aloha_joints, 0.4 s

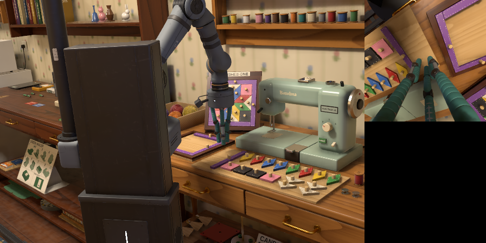R joints -11 53 34 127 -3 22 -33, 441 -173 828, 2 0 -100, 30 95 1, 22. Torso joints 736. Base. Camera -1140 -461 1376, 93 26 -28, 25 -97 -8
[-0.186, 0.926, 0.595, 2.210, -0.051, 0.379, -0.577, 0.17, 0.736, 0.000, 0.000, 0.000]

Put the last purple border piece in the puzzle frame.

[-0.068, 0.976, 0.553, 2.365, -0.059, 0.255, -0.894, 0.17, 0.736, 0.000, 0.000, 0.000]
